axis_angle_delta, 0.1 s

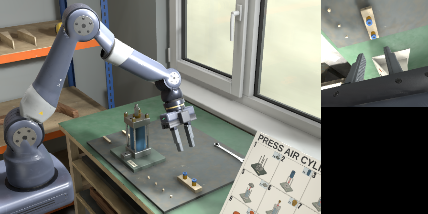R 510 -217 156, 1 -42 -91, 100 3 0, 38. Base. Camera -233 -1166 826, 52 76 -40, 82 -57 -2

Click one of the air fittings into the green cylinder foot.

position: 0.0 0.0 -1.2
base: 0.0 0.0 0.0
